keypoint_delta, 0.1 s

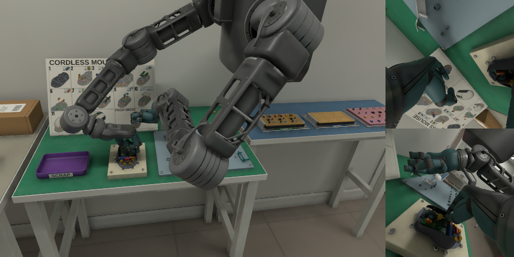R -170 546 779, 38 92 9, 90 -39 20, 0, tips 16 40 124, 17 54 126, 6 44 68, -10 41 60. L -197 500 916, -96 24 16, -28 -61 -74, 14, tips 17 -26 107, 17 -67 108, 6 -43 75, -10 -41 66. Base. Camera 587, 2 50 87, 100 -5 0

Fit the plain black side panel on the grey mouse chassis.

R500501501t501504499i500495498m500500500r500500500 L500500500498498497501503504t500500500i500500500m500500500r500500499
